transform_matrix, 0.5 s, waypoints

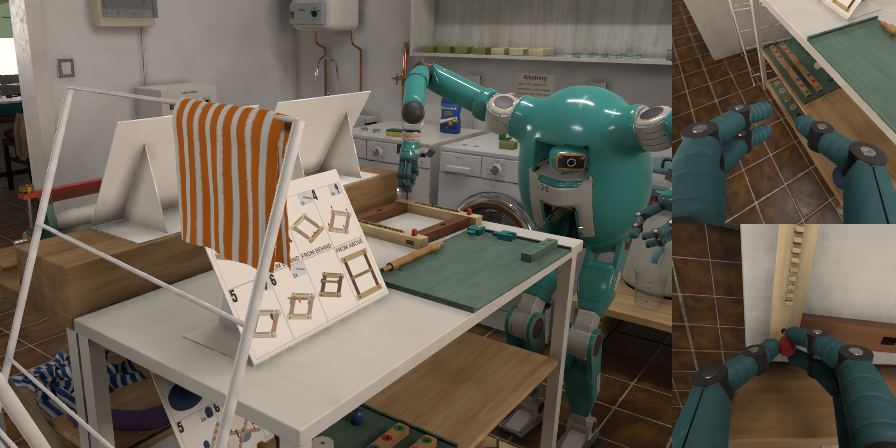R 342 -408 79, 6 1 -100, 98 17 6, 5, tips 0 -12 145, 12 10 146, -12 10 146. L 623 395 152, 71 -38 -59, -47 -88 -1, 20, tips 0 19 145, 12 -18 146, -12 -18 146. Base. Camera 2057 804 577, -72 -64 -29, -66 75 0
right matrix: -0.172 0.983 0.062 0.342 0.985 0.172 0.006 -0.408 -0.005 0.062 -0.998 0.079; gripper: 0.005; thumb: 0.000 -0.012 0.145; index: 0.012 0.010 0.146; middle: -0.012 0.010 0.146
left matrix: 0.517 -0.475 0.712 0.623 -0.285 -0.880 -0.380 0.395 0.807 -0.007 -0.590 0.152; gripper: 0.020; thumb: 0.000 0.019 0.145; index: 0.012 -0.018 0.146; middle: -0.012 -0.018 0.146
base: 0.000 0.000 0.000

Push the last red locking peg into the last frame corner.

right matrix: -0.171 0.984 0.057 0.342 0.985 0.171 0.008 -0.409 -0.002 0.057 -0.998 0.065; gripper: 0.000; thumb: 0.000 -0.007 0.143; index: 0.012 0.005 0.145; middle: -0.012 0.007 0.145
left matrix: 0.516 -0.475 0.713 0.622 -0.285 -0.880 -0.380 0.396 0.808 -0.007 -0.590 0.152
